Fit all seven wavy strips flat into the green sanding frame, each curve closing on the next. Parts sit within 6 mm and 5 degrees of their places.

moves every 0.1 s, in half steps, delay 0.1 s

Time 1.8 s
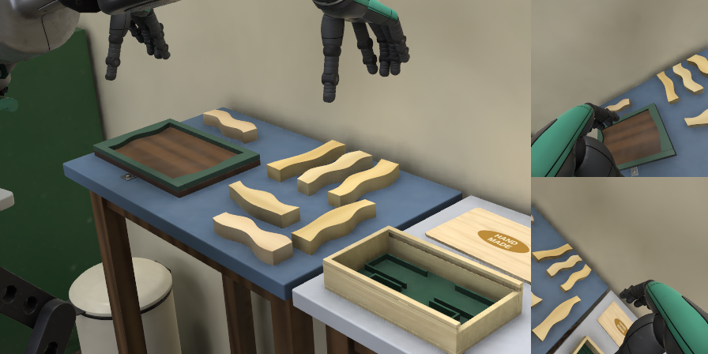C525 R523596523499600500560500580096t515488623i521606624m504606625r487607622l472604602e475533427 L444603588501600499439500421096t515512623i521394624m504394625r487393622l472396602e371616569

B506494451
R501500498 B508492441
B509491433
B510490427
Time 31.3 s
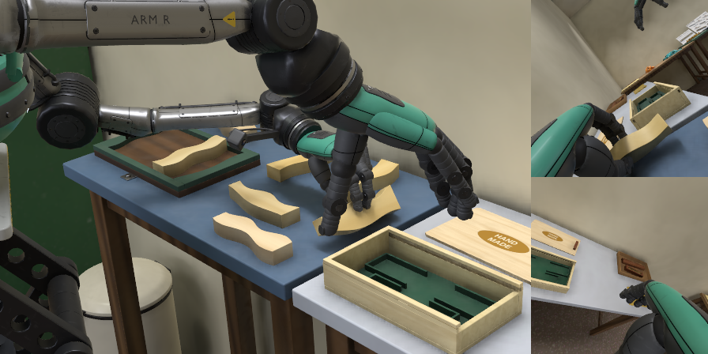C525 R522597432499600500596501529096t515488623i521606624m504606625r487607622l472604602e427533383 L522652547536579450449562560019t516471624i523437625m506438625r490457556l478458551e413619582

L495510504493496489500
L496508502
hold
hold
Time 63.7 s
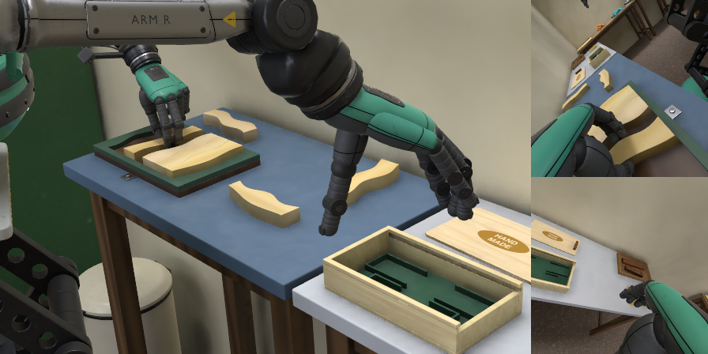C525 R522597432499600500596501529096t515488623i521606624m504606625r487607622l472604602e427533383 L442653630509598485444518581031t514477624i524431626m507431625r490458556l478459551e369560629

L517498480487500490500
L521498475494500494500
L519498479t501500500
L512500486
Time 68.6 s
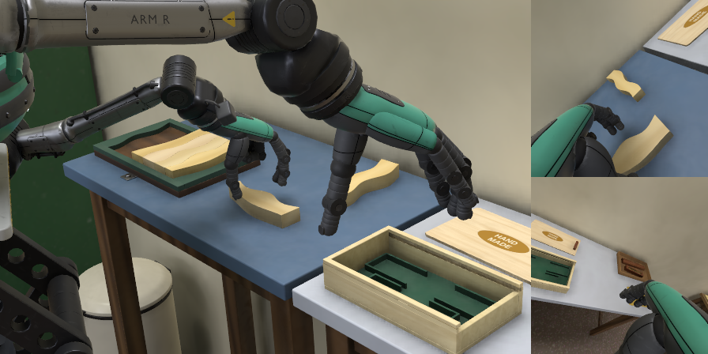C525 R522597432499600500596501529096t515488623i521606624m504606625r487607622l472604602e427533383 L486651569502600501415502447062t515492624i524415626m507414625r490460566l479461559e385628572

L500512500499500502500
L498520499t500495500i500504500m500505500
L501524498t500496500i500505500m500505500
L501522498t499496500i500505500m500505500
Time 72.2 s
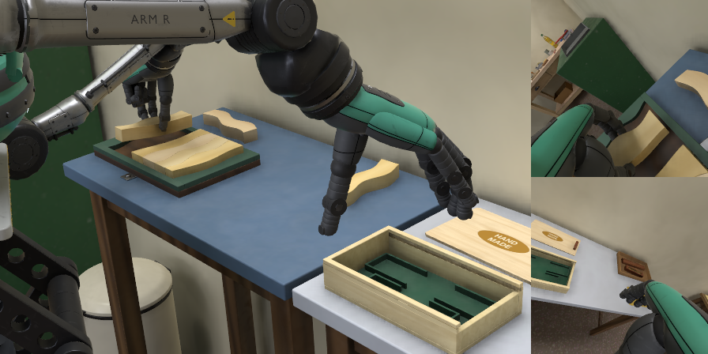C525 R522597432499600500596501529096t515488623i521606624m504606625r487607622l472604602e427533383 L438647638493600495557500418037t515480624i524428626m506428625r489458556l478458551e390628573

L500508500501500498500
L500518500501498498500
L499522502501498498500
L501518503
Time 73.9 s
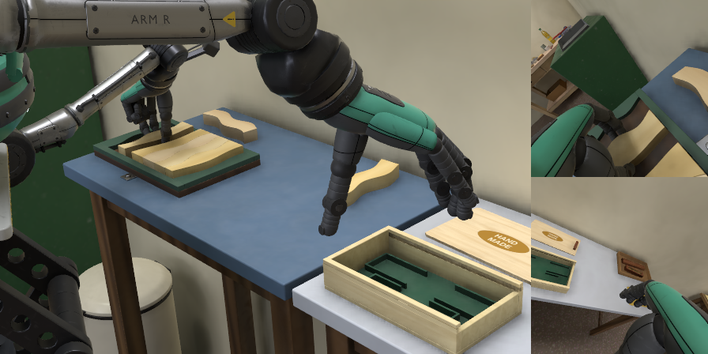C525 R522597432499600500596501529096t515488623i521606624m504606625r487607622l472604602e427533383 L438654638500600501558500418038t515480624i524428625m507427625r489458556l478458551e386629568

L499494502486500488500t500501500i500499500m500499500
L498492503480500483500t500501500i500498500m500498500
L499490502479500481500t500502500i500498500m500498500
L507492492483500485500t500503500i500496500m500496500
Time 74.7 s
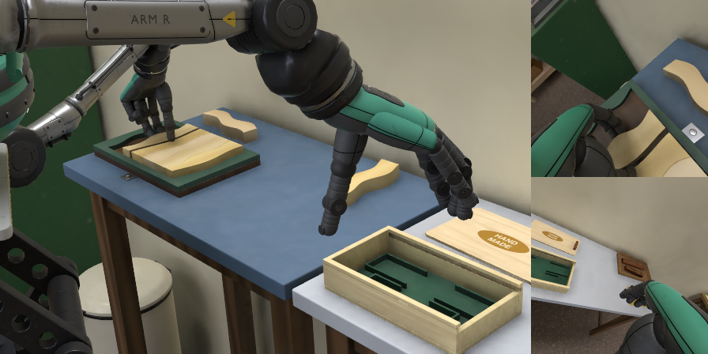C525 R522597432499600500596501529096t515488623i521606624m504606625r487607622l472604602e427533383 L441652634515597483556477420048t515485624i524422625m507422625r489458556l478458551e391629566

L504500498
L500500500
hold
Lt500503500i500497500m500498500r500501502l500501501
L499496502r500500504l500501503
L498490503m500498500r500501503
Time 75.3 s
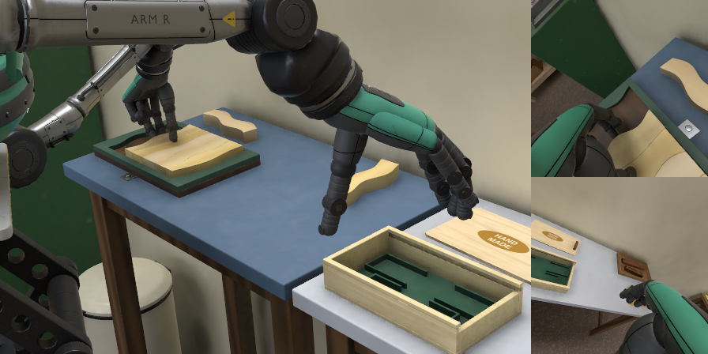C525 R522597432499600500596501529096t515488623i521606624m504606625r487607622l472604602e427533383 L442652634515597483556477420048t515485624i524422625m507421625r490458557l478459551e391629566

L498482503t500501500r500501506l501501505
L501478503500502500500
L508476507502514501500r500501505l500500503
L519476516503532502500l500500502
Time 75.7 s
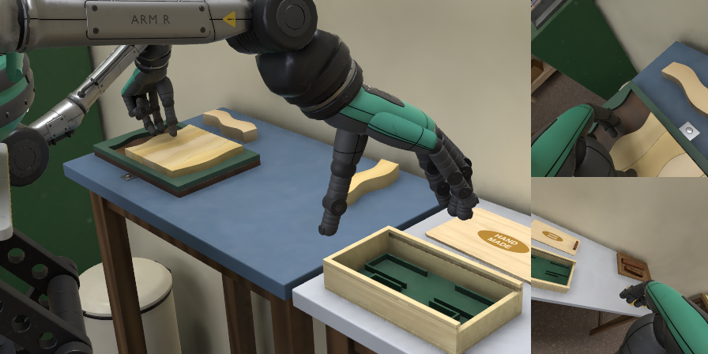C525 R522597432499600500596501529096t515488623i521606624m504606625r487607622l472604602e427533383 L442649634515597483556477420053t515487624i524420625m507419625r490460563l478460556e392628567

L534484529507556504500r500500502l500500502e475492550
L547494539510574506500e463488564
L555500546513584505500e465486561
L561500550515588502500e472484556
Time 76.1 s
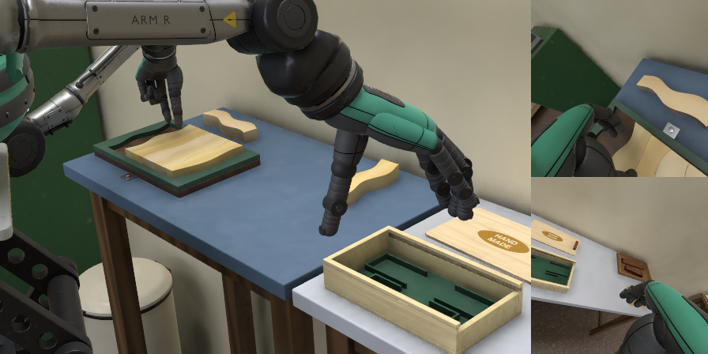C525 R522597432499600500596501529096t515488623i521606624m504606625r487607622l472604602e427533383 L448646640506599484523483404053t515487624i524420625m507419625r490460566l478460559e388627577

L562500548515590497500l501501501e472480553
L561504547515590495500
L555514546514588492500
L548522542512580491500
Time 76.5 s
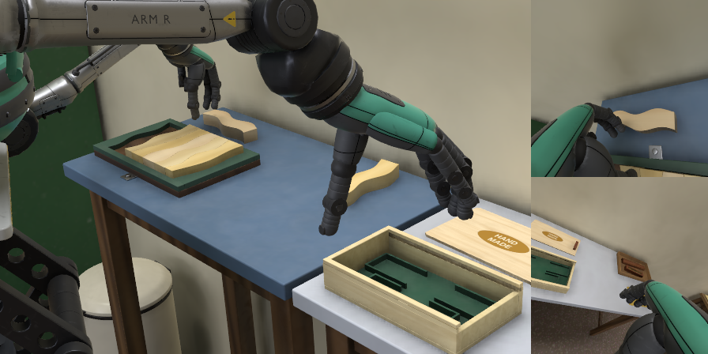C525 R522597432499600500596501529096t515488623i521606624m504606625r487607622l472604602e427532383 L462647651497600495452494412053t515487624i524420625m507419625r490460566l479461560e382621591

L535522532509560492500
L521516519507540492500
L509510508503520495500
L503504502
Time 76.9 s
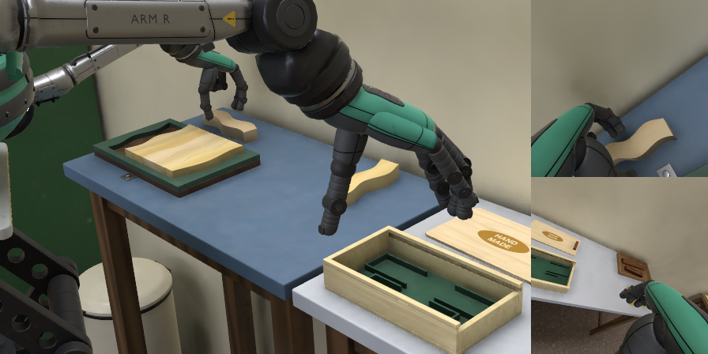C525 R522597432499600500596501529096t515488623i521606624m504606625r487607622l472604602e427533383 L469650657500600501423501436053t515487624i524420625m507419625r490460566l479461560e380618596

hold
hold
L500506500502500497500t500497500i500503500m500503500
L501514498503500495500t500495500i500505500m500505500
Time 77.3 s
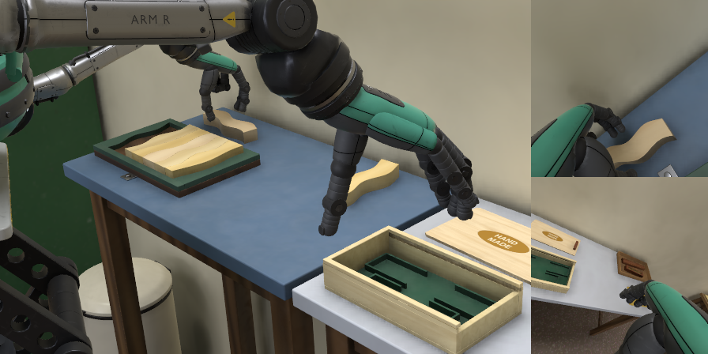C525 R522597432499600500596501529096t515488623i521606624m504606625r487607622l472604602e427533383 L469651657501600501421502438053t515487624i524420625m507419625r490460566l479461560e380618597

L501520498505500496500t500495500i500505500m500505500
L501524498504498498500t500495500i500505500m500505500
L501522498t500496500i500506500m500505500
L503516499501500498500t500496500i500506500m500505500
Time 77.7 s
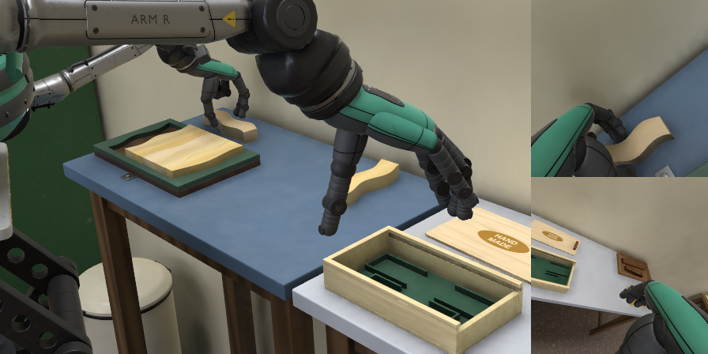C525 R522597432499600500596501529096t515488623i521606624m504606625r487607622l472604602e427533383 L470656657504600504422506438041t515482624i524426626m507426625r490460566l479461560e379619594

Lt500496500i500506500m500505500
L500502500t500496500i500506500m500505500
Lt500496500i499506500m500505500
Lt500501500i499501500m500506500
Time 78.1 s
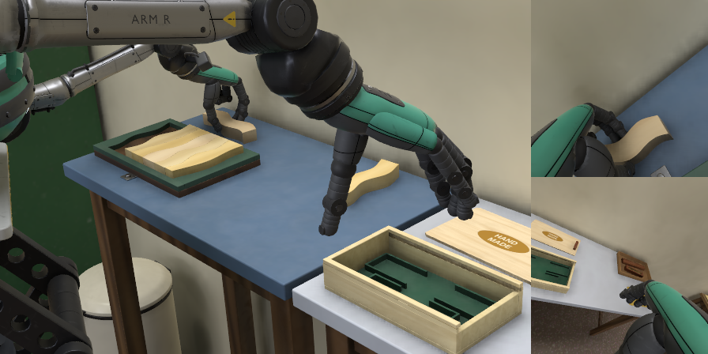C525 R522597432499600500596501529096t515488623i521606624m504606625r487607622l472604602e427533383 L470657657505600504422506438032t515478624i524432626m507431626r490460566l479461560e379620594

L500496500t500494499i499503499m500502499
L500484500t501486497i499506498m499504498r500500497l500500498
L500466500t502478494i499509497m499507496l501500497
L496446500500504500500i499510497
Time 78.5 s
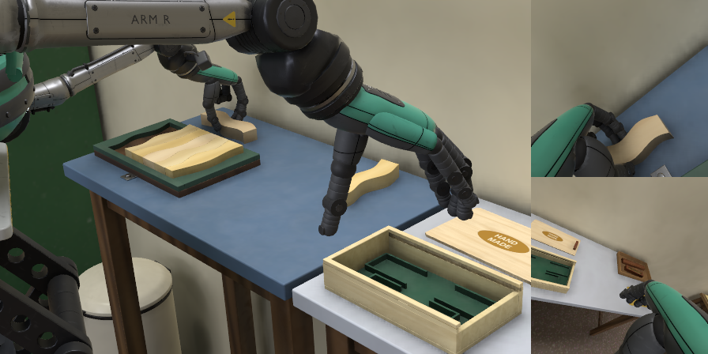C525 R522597432499600500596501529096t515488623i521606624m504606625r487607622l472604602e427533383 L470655657505600504422506438029t515477624i523433625m506433625r490460565l479461559e379619594

L488436497500514500500t502480495i499512497m500509497r500500497l501499497
L467448490502536501500
L444466481502560501500r500500497l500500498
L422482475502580501500r500500497l500500498e424470519
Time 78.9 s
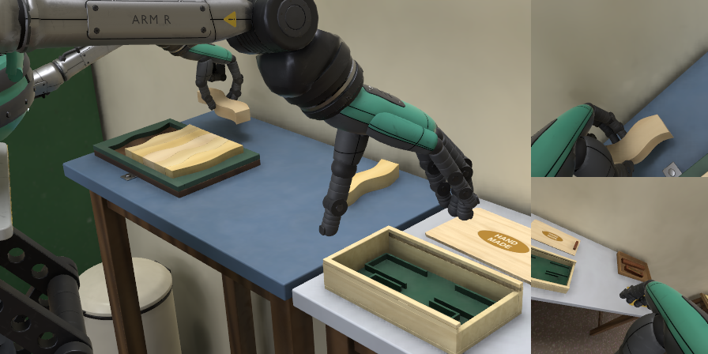C525 R522597432499600500596501529096t515488623i521606624m504606625r487607622l472604602e427533383 L465644655505600504412506454027t515476624i524434626m507434625r490460561l479460555e371615599

L410492471503590502500e428470512
L404498470504594500500i499511497r500499497l500499498e439470509
L402500469503594499500e455470511
L408508472501592498500
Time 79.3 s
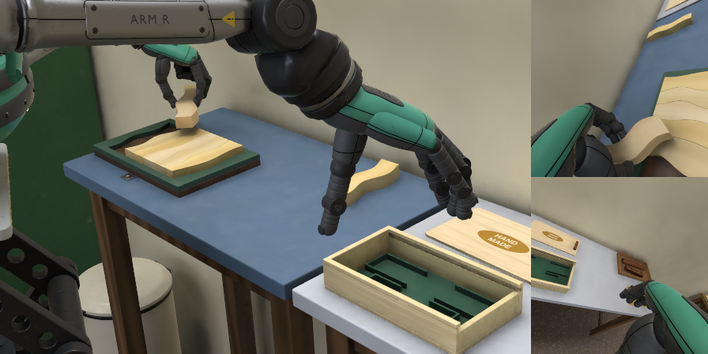C525 R522597432499600500596501529096t515488623i521606624m504606625r487607622l472604602e427533383 L449642650506600504401506508027t515476624i524434626m507434625r490460559l479460553e360611600

L416516474501586498500r500499498l500499498
L438520480500568500500
L460520489500544500500
L480512495499522502500r500498499l500499500
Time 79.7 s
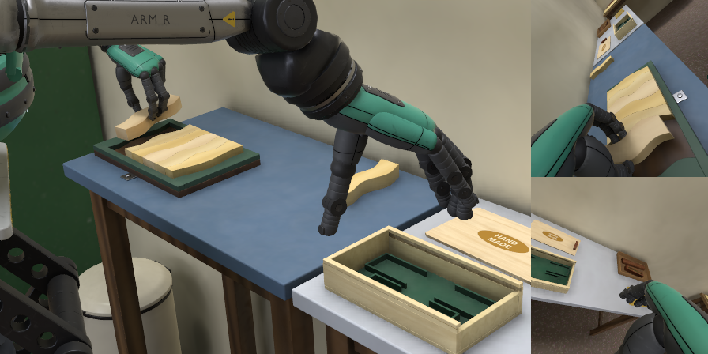C525 R522597432499600500596501529096t515488623i521606624m504606625r487607622l472604602e427533383 L432645645510600501423507563027t515476624i524434626m507434625r490459556l478459551e354606603

hold
hold
hold
L505510503498504503500
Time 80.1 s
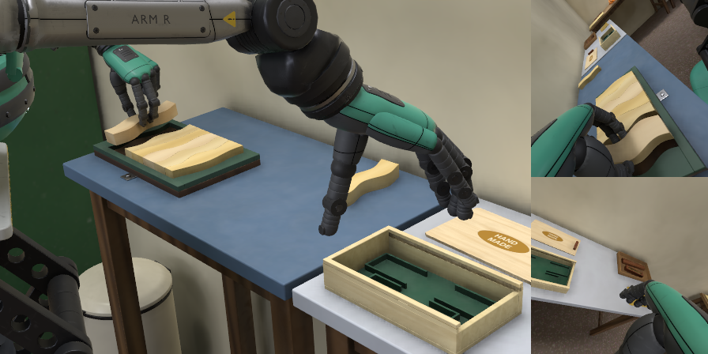C525 R522597432499600500596501529096t515488623i521606624m504606625r487607622l472604602e427533383 L429647644509600500429507570027t515476624i524434626m507434625r490457556l478458551e354605604

L509518505499508506500
L507520504
L500518500
L497516498
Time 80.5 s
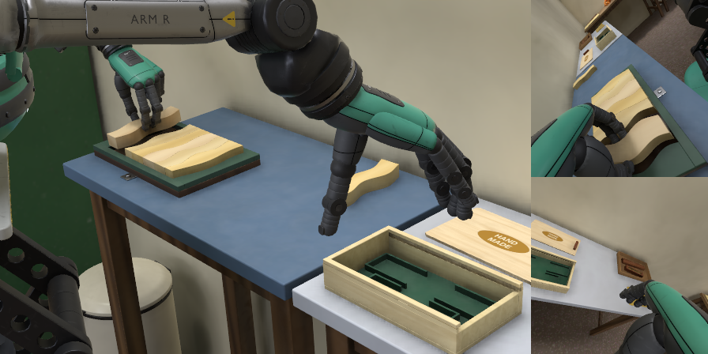C525 R522597432499600500596501529096t515488623i521606624m504606625r487607622l472604602e427533383 L430650644506600499432505573027t515476624i524434626m507434625r490457556l478458551e357604606

L497512498499500502500
L498510499497502505500
L502510501493502508500
L502510501493500508500
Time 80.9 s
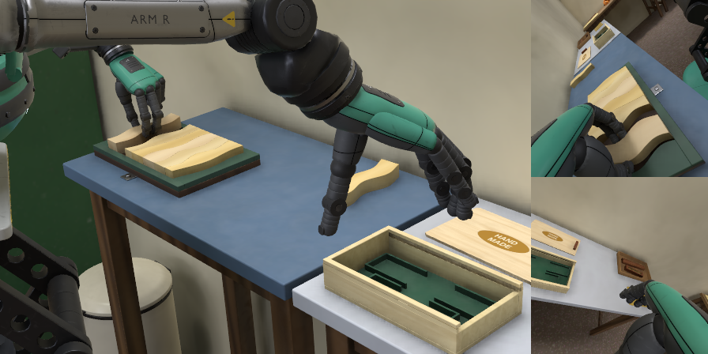C525 R522597432499600500596501529096t515488623i521606624m504606625r487607622l472604602e427532383 L430653644505600498432505573027t514476624i524434626m507434625r490457556l478458551e358604606

L501506503494500506500
L501502503498500503500
L500500500
L500500500
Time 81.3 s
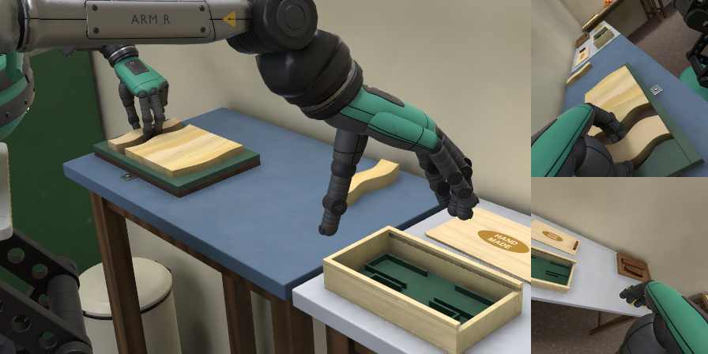C525 R522597432499600500596501529096t515488623i521606624m504606625r487607622l472604602e427532383 L430654645501600494432505573027t515476624i524434626m507434625r490457556l478458551e360603608

hold
Lt502484497i499508498m499507498
L501502498t501495499i500503499m500502499
L501500498498500499500t500501500i500499500m500499500
L500498500491500492500t500501500i500498500
L498496503483500485500t500501500i500498500m500498500
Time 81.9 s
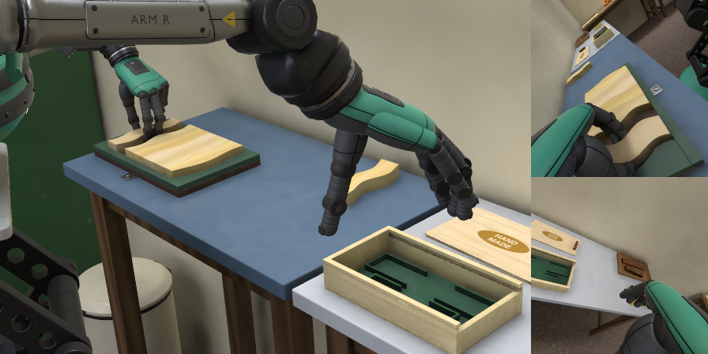C525 R522597432499600500596501529096t515488623i521606624m504606625r487607622l472604602e427533383 L430654644501600494432505573030t514478624i524433625m507433625r490457556l478458551e360603608

L498492503477500480500t500502500i500498500m500498500
L499492502474500478500t500504500i500496500m500496500
L508494491478500482500i500497500
L517496480487500490500m500498500
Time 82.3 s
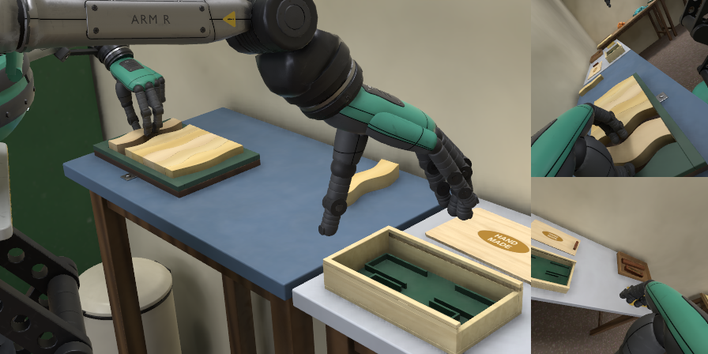C525 R522597432499600500596501529096t515488623i521606624m504606625r487607622l472604602e427533383 L431652644516596477434528570037t514481624i524429626m507429625r490457556l478458551e364605608

L521498475496500495500
L520498477
L511500485t500499500
L503500495
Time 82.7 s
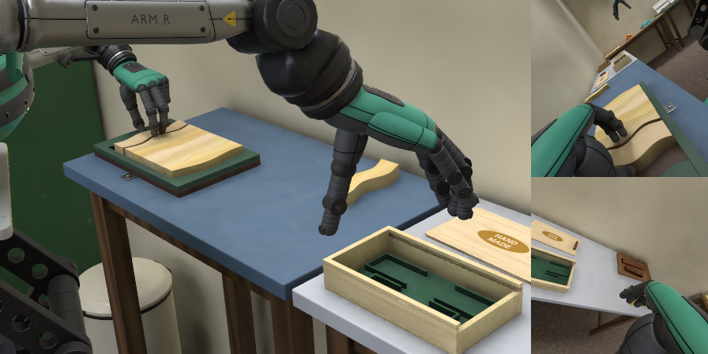C525 R522597432499600500596501529096t515488623i521606624m504606625r487607622l472604602e427533383 L435652640519594473435532569039t514483624i524428626m507428625r490457556l478458551e365607606

hold
hold
L499494502t501504500i500493500m500493500r500502504l501502503
L498490503t501507500i499491500m500491500l500501503
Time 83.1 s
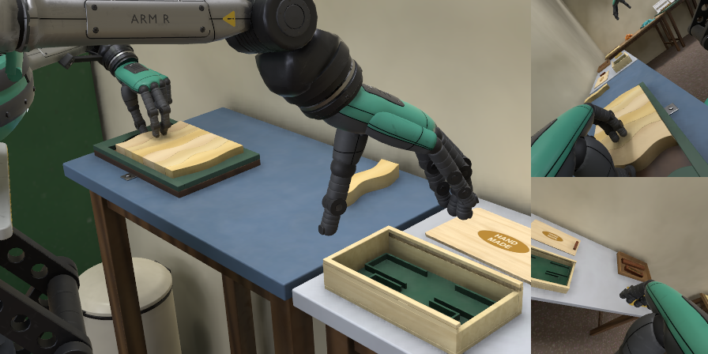C525 R522597432499600500596501529096t515488623i521606624m504606625r487607622l472604602e427533383 L435652639519594473435532569041t514483624i524427626m507427625r490457556l478458552e364607606

L498482503r500502507l500501504
L500478500t500502500l500501502
L506474497l501502504
L515476490r500500502
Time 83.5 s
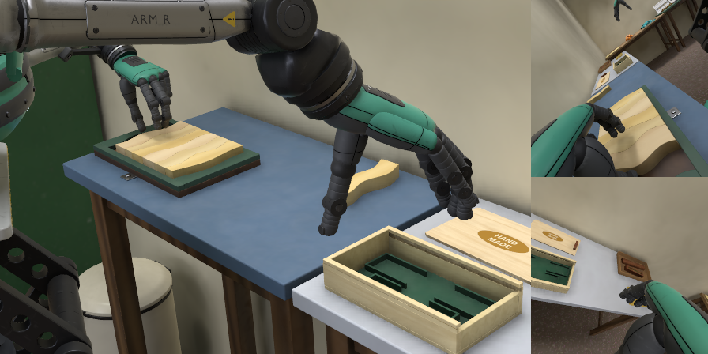C525 R522597432499600500596501529096t515488623i521606624m504606625r487607622l472604602e427533383 L435647639519595473435532569054t515488624i523420626m507419625r490459563l478460556e364607606

L529484482502502501500t500499500r500500502l501501504
L543494474502504504500r500500502l500500502
L560500465504504505500r500500502
L571500458505504503500
